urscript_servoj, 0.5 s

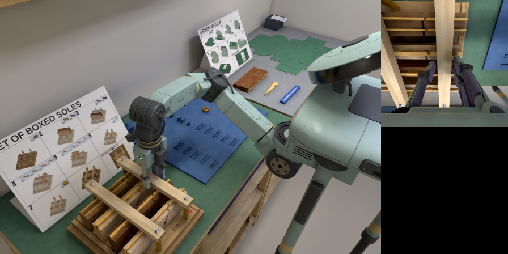R joints 2 118 -73 95 -60 103 99, 511 367 147, 0 0 -100, 2 -100 0, 40. Torso joints 600. Base. Camera 92 779 831, 44 -63 -64, -80 -59 3
servoj([0.0419, 2.0580, -1.2729, 1.6509, -1.0487, 1.7974, 1.7281])
rq_move(171)
set_torso([0.600])
set_base([0.000, 0.000, 0.0000])

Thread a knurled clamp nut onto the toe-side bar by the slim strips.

servoj([0.0870, 2.0844, -1.2143, 1.6309, -1.0211, 1.8452, 1.6668])
